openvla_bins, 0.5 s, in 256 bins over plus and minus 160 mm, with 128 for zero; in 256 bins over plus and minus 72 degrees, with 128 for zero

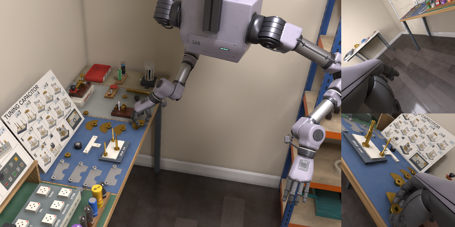R -145 47 1958, -8 83 55, -98 2 -18, 19, tips 15 28 124, 22 62 125, 5 62 125, -11 40 59, -27 38 54. L 447 283 1463, -4 83 56, 43 -49 76, 96, tips 15 12 123, 26 -105 124, 5 -106 125, -16 -106 122, -40 -102 103. Base. Camera 1158, 4 -83 -56

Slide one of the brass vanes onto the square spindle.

99 111 58 128 120 123 11 128 130 128 128 127 128 128 127 128 128 129 127 128 129 126 128 128 128 128 128 128 255 128 128 128 128 128 128 128 128 128 128 128 128 128 128 128 128 128 128
